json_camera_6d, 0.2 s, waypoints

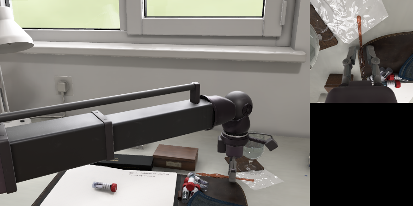R 206 192 848, 1 95 32, -17 32 -93, 20. Camera 459, -1 -95 -30
{"arm": {"position": [0.206, 0.192, 0.848], "rotation": [0.985, 0.043, -0.166, -0.171, 0.316, -0.933], "gripper": 0.020}}

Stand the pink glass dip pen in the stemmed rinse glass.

{"arm": {"position": [0.206, 0.192, 0.848], "rotation": [0.985, 0.044, -0.166, -0.171, 0.317, -0.933], "gripper": 0.000}}
